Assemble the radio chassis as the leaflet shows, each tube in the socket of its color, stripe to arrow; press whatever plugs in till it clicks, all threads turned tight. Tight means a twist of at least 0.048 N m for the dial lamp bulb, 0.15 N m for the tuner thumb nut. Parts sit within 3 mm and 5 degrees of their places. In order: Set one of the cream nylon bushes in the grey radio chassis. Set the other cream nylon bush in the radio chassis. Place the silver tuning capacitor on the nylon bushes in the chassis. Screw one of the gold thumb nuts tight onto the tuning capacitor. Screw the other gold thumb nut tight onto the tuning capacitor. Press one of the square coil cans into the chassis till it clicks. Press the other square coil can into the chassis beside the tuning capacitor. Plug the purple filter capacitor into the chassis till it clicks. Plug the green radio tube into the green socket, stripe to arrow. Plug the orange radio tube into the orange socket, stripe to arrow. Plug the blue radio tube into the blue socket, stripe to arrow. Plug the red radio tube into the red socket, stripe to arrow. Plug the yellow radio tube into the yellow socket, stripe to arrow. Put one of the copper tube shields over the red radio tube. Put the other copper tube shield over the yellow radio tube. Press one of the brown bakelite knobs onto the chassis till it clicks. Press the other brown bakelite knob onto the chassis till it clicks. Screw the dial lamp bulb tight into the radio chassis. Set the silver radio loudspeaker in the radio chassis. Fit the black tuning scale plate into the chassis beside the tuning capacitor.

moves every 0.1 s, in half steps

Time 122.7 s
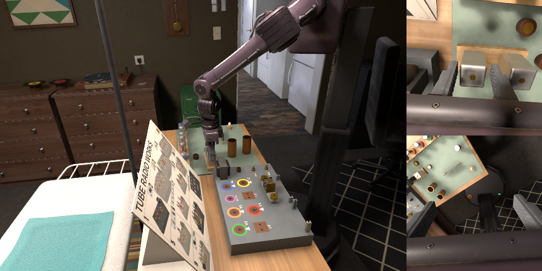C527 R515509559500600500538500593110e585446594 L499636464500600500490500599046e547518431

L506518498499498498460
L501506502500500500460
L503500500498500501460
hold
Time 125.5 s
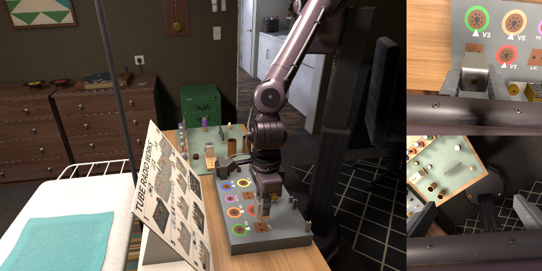C527 R515509559500600500538500593110e585446595 L530622377500600500490500599033e569499420

L503510500
hold
hold
hold
L502512503
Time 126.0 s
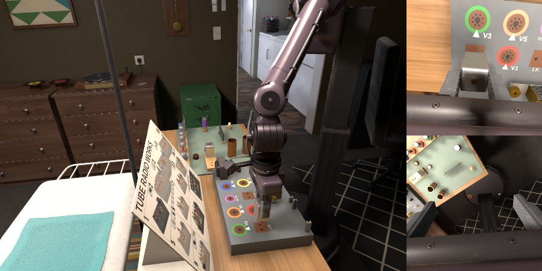C527 R515509559500600500538500593110e585446595 L530623377500600500489500599033e568500421

L501526502
L501528502
L502522503
L504516502
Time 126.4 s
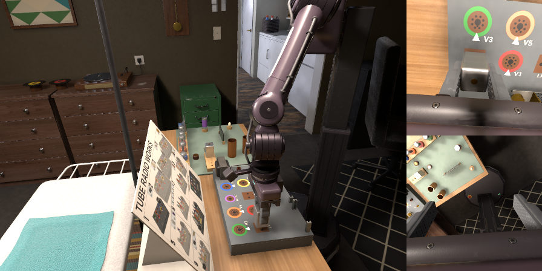C527 R515509559500600500538500593110e585446594 L530629377500600500489500599033e564504421

L506510501
hold
hold
hold
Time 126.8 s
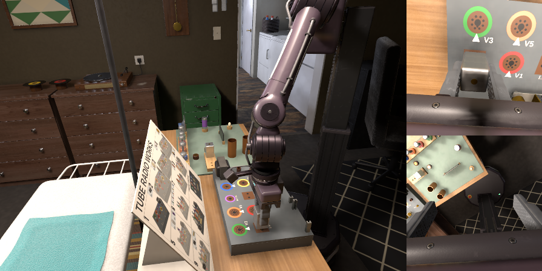C527 R516509560500600500538500593110e585446594 L530630377500600500489500599033e564505421

hold
L504500502
L504494502
L504492502
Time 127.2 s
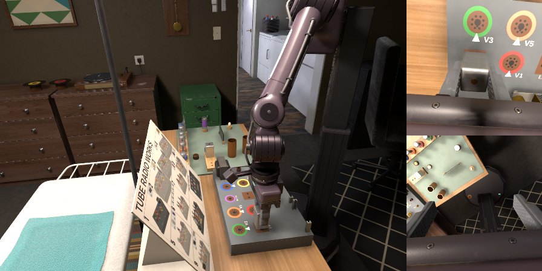C527 R515510559500600500538500593110e585446594 L530630377500600500489500599033e564504421

hold
hold
hold
hold
